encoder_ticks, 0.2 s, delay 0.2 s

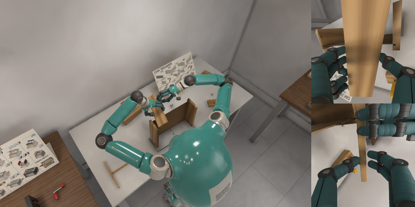R joints 79 80 -30 131 107 -49 2, 413 -54 352, 26 82 -51, 17 48 86, 14, tips 0 -15 142, 12 16 145, -12 17 145. L joints 107 57 -46 112 120 -85 -21, 364 10 337, -16 -47 -87, 26 83 -50, 61, tips 0 39 145, 12 -39 146, -12 -39 146. Torso joints 431. Base. Camera -220 450 1403, 48 -36 -80, -61 -79 -2
2949,2956,1712,3541,3267,1495,2070,14,0,-15,142,12,16,145,-12,17,145,3264,2692,1519,3325,3417,1076,1809,61,0,39,145,12,-39,146,-12,-39,146,431,0,0,2048

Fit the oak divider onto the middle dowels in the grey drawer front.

2974,2909,1665,3540,3192,1501,2118,28,0,-23,145,12,22,146,-12,22,146,3264,2693,1520,3325,3417,1076,1809,47,0,-1,131,12,-5,137,-12,-5,137,431,0,0,2048
